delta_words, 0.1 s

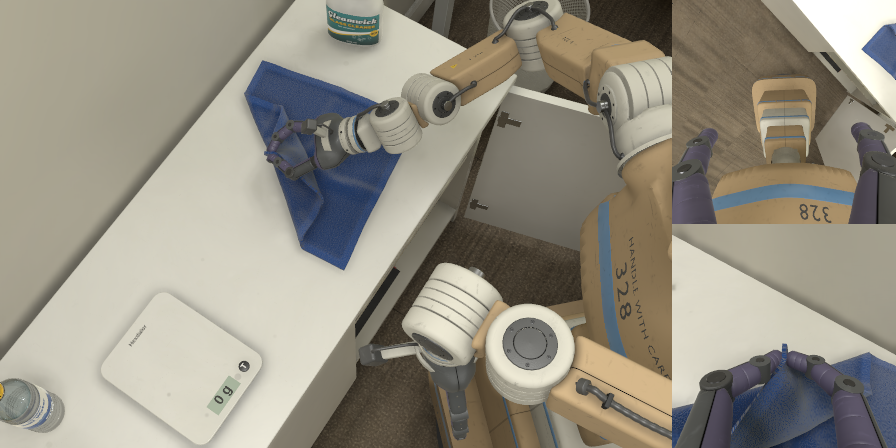R -141 1192 600, -86 50 6, 0 -11 99, 0, tips 0 -8 143, 0 9 143. L 96 885 176, 7 100 1, -20 0 98, 126, tips 0 75 146, 0 -74 147. Camera 1996, -3 93 37, 100 3 0

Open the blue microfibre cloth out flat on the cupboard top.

R left 43 up 4 near 16 tipaway 5 ccw 2t500526483i500463473 L right 0
